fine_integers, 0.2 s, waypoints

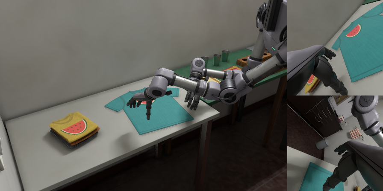R 433 22 900, 38 29 -88, -23 95 21, 96, tips 15 -12 123, 26 105 124, 5 106 125, -16 106 122, -40 102 103. L 681 161 932, 17 7 -98, -61 79 -5, 96, tips 15 12 123, 26 -105 124, 5 -106 125, -16 -106 122, -40 -102 103. Base. Camera 539 1263 1703, 10 -85 -52, -99 -11 -2
43279,2188,89987,-2611,26829,3542,9600,1504,-1214,12304,2593,10550,12441,500,10638,12530,-1611,10626,12172,-3973,10207,10316,68091,16080,93154,-9643,27943,139,9600,1505,1203,12307,2592,-10547,12442,500,-10625,12528,-1612,-10635,12168,-3973,-10206,10316,0,0,0

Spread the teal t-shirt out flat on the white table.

43252,2186,87649,-2611,26836,3543,9600,1499,-1201,12307,2592,10539,12445,500,10631,12533,-1610,10615,12175,-3972,10200,10320,68159,16090,90792,-9646,27905,133,9600,1500,1195,12309,2592,-10541,12444,500,-10617,12530,-1612,-10633,12168,-3972,-10201,10319,-15,37,-5
